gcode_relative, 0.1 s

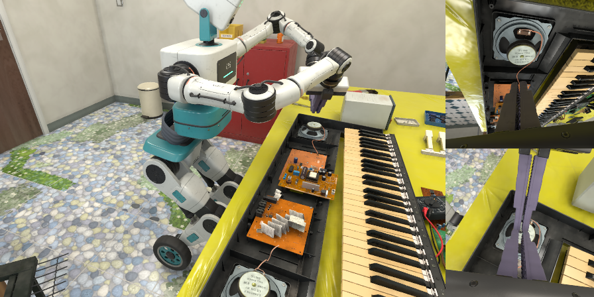R 487 63 131, -15 55 -82, 97 26 0, 6. L 479 93 125, 17 -62 -76, 97 26 1, 3. Base. Camera 506 -974 516, -32 81 -50, 93 36 0

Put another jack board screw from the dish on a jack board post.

T2 G91 G1 X0.0 Y0.0 Z0.0 A0.0 B0.0 C0.0 S8.8
